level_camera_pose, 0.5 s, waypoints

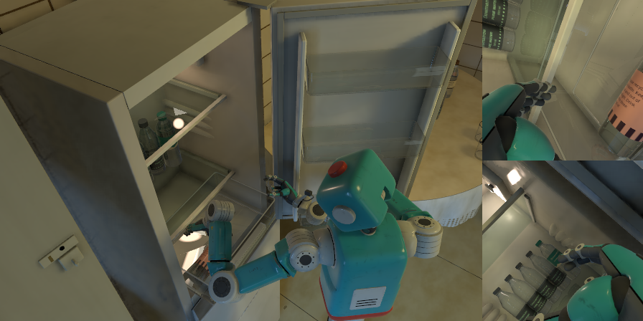R 24 863 790, -94 -32 -9, -9 -1 100, 54, tips 10 -1 82, 16 63 82, 4 63 83, -6 26 44, -14 26 39. L -186 989 698, -7 96 -27, 83 -9 -55, 63, tips 10 18 75, 14 -80 76, 2 -80 76, -8 -80 74, -19 -77 60. Camera 2143, -5 69 72, 100 7 0
R506716447406468491491499600054t500500500i500500500m500500500r500500500l500500500 L454747424493596473583491445063t500500500i500500500m500500500r500500500l500500500

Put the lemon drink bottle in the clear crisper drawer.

done
